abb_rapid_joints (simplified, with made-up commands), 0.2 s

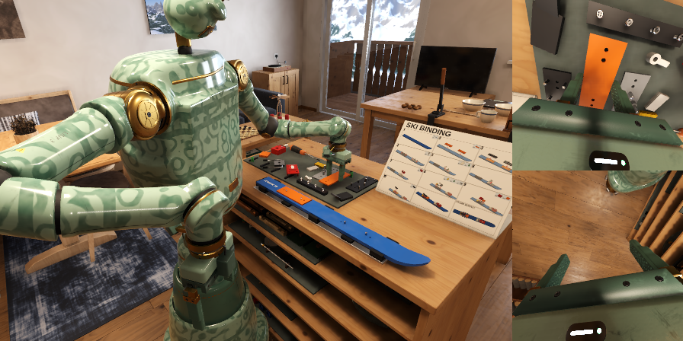R joints 11 88 -29 134 100 -90 73, 282 -371 175, 1 0 -100, -1 100 0, 110. L joints 10 39 0 91 81 -120 102, 385 453 49, 0 0 -100, -86 51 0, 51. Torso joints 438. Base. Camera 534 -732 653, -35 83 -44, 93 37 -4
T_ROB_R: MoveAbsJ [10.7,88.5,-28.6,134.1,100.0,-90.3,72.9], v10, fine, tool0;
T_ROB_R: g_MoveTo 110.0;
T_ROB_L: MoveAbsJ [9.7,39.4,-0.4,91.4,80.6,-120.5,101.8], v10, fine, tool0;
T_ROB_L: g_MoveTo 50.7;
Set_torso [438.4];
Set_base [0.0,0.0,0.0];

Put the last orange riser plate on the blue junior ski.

T_ROB_R: MoveAbsJ [10.7,88.3,-28.7,133.9,100.0,-90.3,72.8], v10, fine, tool0;
T_ROB_L: MoveAbsJ [13.5,39.4,-3.3,94.1,85.6,-127.6,103.7], v200, fine, tool0;
T_ROB_L: g_MoveTo 40.8;
